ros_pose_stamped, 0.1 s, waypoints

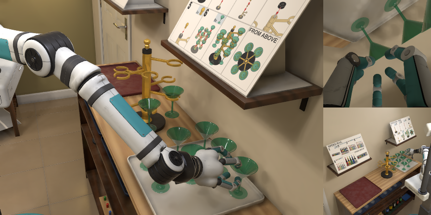R 792 -400 993, 85 31 -42, 40 15 91, 30, tips 0 -20 146, 35 -11 146, 14 20 147, -14 20 147, -35 -11 147. Base. Camera 417 -1045 1587, 21 85 -49, 97 -23 4
pose: {position: {x: 0.7916, y: -0.4003, z: 0.9926}, orientation: {x: 0.484, y: 0.691, z: 0.440, w: 0.309}}
gripper: {position: 0.0301}
thumb: {thumb_x: 0.0000, thumb_y: -0.0199, thumb_z: 0.1463}
index: {index_x: 0.0351, index_y: -0.0114, index_z: 0.1462}
middle: {middle_x: 0.0144, middle_y: 0.0200, middle_z: 0.1468}
ring: {ring_x: -0.0141, ring_y: 0.0201, ring_z: 0.1466}
little: {little_x: -0.0350, little_y: -0.0114, little_z: 0.1466}
base: {forward: 0.0000, left: 0.0000, turn_left: 0.000}

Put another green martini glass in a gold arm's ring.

pose: {position: {x: 0.8027, y: -0.3944, z: 0.9813}, orientation: {x: 0.480, y: 0.694, z: 0.441, w: 0.306}}
thumb: {thumb_x: 0.0000, thumb_y: -0.0200, thumb_z: 0.1463}
index: {index_x: 0.0352, index_y: -0.0115, index_z: 0.1462}
middle: {middle_x: 0.0144, middle_y: 0.0199, middle_z: 0.1469}
ring: {ring_x: -0.0138, ring_y: 0.0196, ring_z: 0.1462}
little: {little_x: -0.0351, little_y: -0.0116, little_z: 0.1466}
base: {forward: 0.0002, left: -0.0001, turn_left: 0.000}
